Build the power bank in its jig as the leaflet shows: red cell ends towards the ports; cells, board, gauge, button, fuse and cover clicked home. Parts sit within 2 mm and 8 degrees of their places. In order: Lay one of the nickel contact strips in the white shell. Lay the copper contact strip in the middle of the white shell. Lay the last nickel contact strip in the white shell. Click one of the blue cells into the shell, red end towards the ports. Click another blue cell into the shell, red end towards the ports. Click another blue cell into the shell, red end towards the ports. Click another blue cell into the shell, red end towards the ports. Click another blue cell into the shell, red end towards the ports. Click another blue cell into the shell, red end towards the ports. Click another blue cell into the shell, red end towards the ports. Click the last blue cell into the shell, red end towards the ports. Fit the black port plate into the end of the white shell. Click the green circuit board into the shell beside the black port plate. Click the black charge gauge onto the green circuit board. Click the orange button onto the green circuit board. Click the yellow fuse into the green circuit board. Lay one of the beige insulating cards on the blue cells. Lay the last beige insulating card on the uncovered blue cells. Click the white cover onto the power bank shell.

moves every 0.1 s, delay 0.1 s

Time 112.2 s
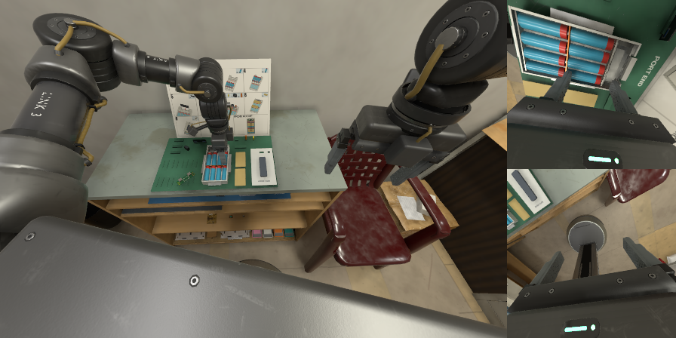C555 R551568295500600500598500478110e602472261 L472628360500600500496500600071e419535343

L500495500
hold
L500500501
hold
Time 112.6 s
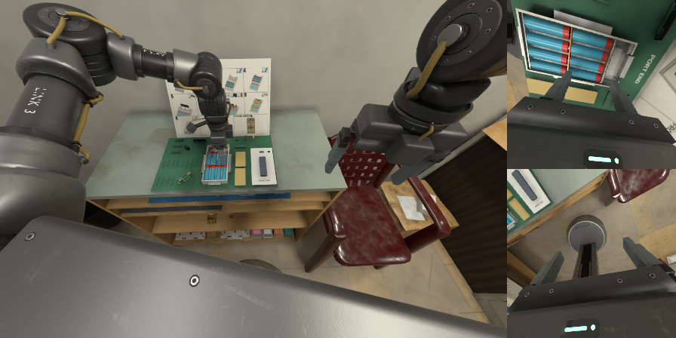C555 R551568295500600500598500478110e602472261 L472626360500600500496500600071e419532343

L497500501500500500460
L493499504500500500460
L487498509500500500460
L481498515500500500460
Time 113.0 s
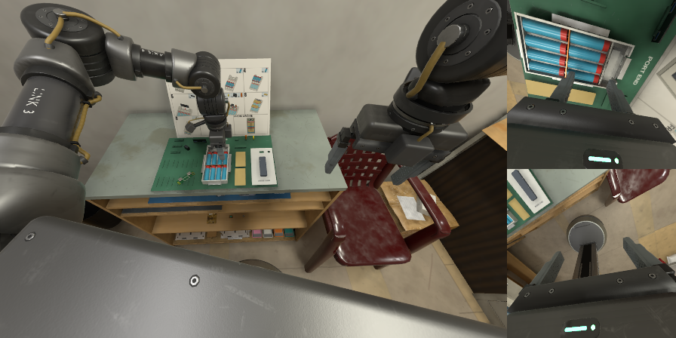C555 R551568295500600500598500478110e602472261 L470626362500600500496500600045e417532343

L474499519500500500466
L468499524
L463499527500501500500
L462499528
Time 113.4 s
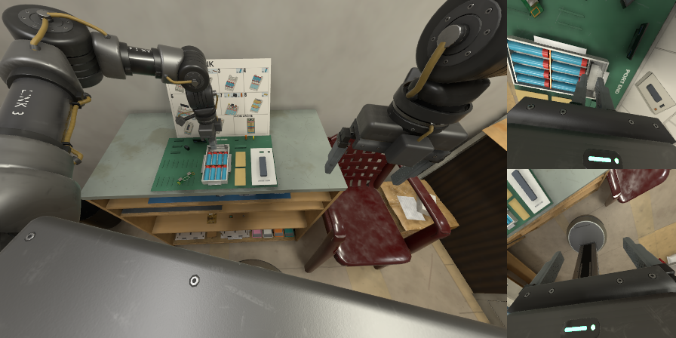C555 R551568295500600500598500478110e602472261 L458625371500600500497500600011e411532341

L464500526e488499496
L469500524
L475500519
L482500514
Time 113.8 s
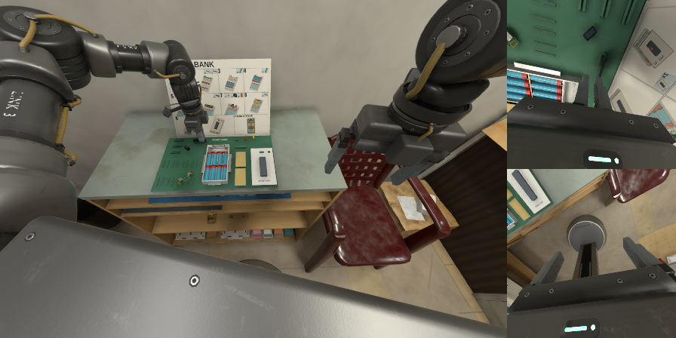C555 R551568295500600500598500478110e602472261 L447625380500600500497500600011e407532340

L488500509
hold
hold
hold
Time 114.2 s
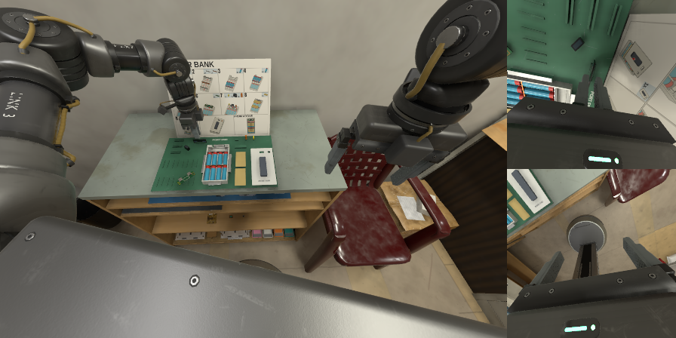C555 R551568295500600500598500478110e602472261 L443625383500600500497500600011e406533339

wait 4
L500503500
L500506500
L500511500
L500513500500499500500
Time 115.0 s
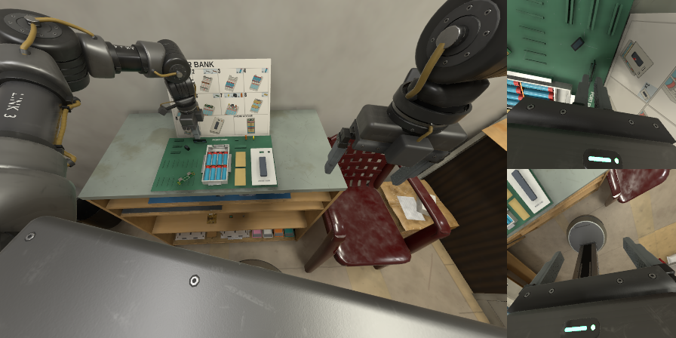C555 R551568295500600500598500478110e602472261 L443626383500600500497500600011e406533339

L500513499
L500509500
hold
hold
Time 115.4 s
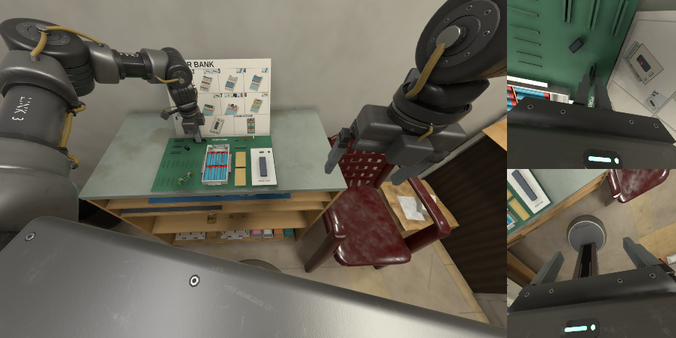C555 R551568295500600500598500478110e602472261 L443631383500600500496500600011e407537340

hold
L500500499500500500489
hold
L500500500
hold
